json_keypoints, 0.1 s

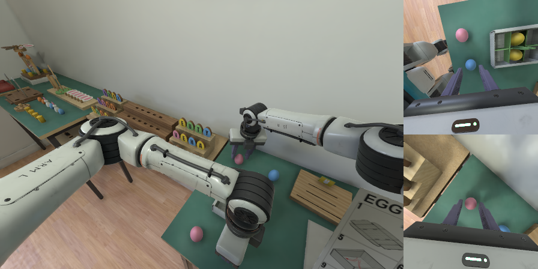R 643 -65 49, 20 3 -98, 16 -99 0, 50. L 289 -39 80, 0 0 -100, 93 -35 0, 50. Base. Camera 154 16 569, 75 14 -65, 19 -98 0
{"right": {"points": [618.2, -68.9, 166.8, 636.8, -30.2, 49.3, 648.3, -99.8, 49.4]}, "left": {"points": [288.6, -38.2, 200.0, 321.8, -51.2, 80.1, 256.0, -26.3, 79.8]}, "base": [0.0, 0.0, 0.000]}

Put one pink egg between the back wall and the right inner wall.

{"right": {"points": [617.1, -69.5, 162.2, 636.5, -30.6, 45.0, 648.0, -100.1, 45.0]}, "left": {"points": [288.2, -38.3, 200.4, 321.4, -51.4, 80.5, 255.6, -26.4, 80.2]}, "base": [0.1, 0.0, 0.000]}
